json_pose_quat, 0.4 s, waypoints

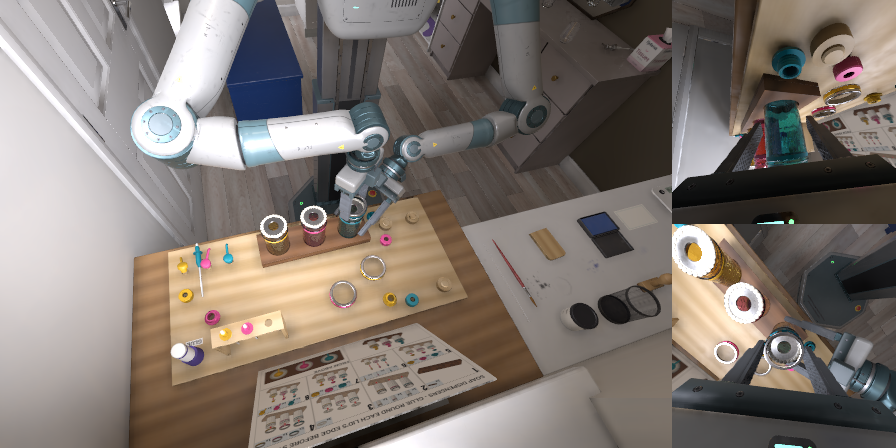R 429 -108 999, 0 0 -100, -71 71 0, 71. L 427 -106 907, 48 -70 -53, 82 57 0, 81. Base. Camera 838 -274 1656, -47 15 -87, 20 98 5
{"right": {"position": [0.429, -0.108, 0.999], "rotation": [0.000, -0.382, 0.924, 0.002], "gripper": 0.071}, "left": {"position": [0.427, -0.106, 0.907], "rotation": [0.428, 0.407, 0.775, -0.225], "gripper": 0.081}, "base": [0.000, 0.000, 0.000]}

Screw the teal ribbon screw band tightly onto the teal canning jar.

{"right": {"position": [0.428, -0.108, 0.989], "gripper": 0.062}, "left": {"position": [0.427, -0.107, 0.907]}}
